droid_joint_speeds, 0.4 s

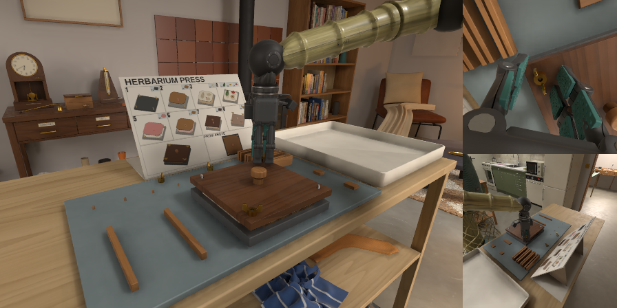R joints 110 59 58 102 97 74 -165, 734 -389 907, 0 -1 -100, -42 91 0, 42. Torso joints 639. Base. Camera 539 235 1140, 39 -86 -34, -91 -42 1

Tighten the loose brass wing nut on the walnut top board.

[0.00, 0.00, 0.00, 0.00, 0.00, -0.01, 0.03, 0.87, 0.000, 0.000, 0.000, 0.000]
